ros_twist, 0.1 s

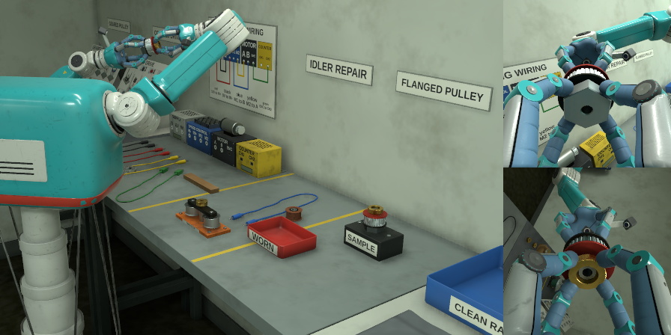R 429 -229 417, -1 96 -27, 61 22 77, 29, tips 0 -21 122, 21 0 122, 0 21 123, -21 0 122. L 428 -178 402, 0 -97 26, -84 14 52, 36, tips 0 25 122, 27 0 122, 0 -24 122, -25 0 122. Base. Camera -1425 -765 649, 94 12 -32, 13 -99 1

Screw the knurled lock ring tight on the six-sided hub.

right_twist: {linear: {x: -0.008, y: 0.000, z: -0.004}, angular: {x: -0.02, y: 0.35, z: -0.02}}
right_gripper: {position: 0.014}
right_thumb: {thumb_x: 0.000, thumb_y: 0.000, thumb_z: 0.000}
right_index: {index_x: 0.000, index_y: 0.000, index_z: 0.000}
right_middle: {middle_x: 0.000, middle_y: 0.000, middle_z: 0.000}
right_ring: {ring_x: 0.000, ring_y: 0.000, ring_z: 0.000}
left_twist: {linear: {x: 0.005, y: 0.002, z: 0.007}, angular: {x: 0.04, y: -0.56, z: 0.15}}
left_gripper: {position: 0.021}
left_thumb: {thumb_x: 0.000, thumb_y: 0.000, thumb_z: 0.000}
left_index: {index_x: 0.000, index_y: 0.000, index_z: 0.000}
left_middle: {middle_x: 0.000, middle_y: 0.000, middle_z: 0.000}
left_ring: {ring_x: 0.000, ring_y: 0.000, ring_z: 0.000}
cmd_vel: {linear: {x: 0.000, y: 0.000}, angular: {z: 0.00}}
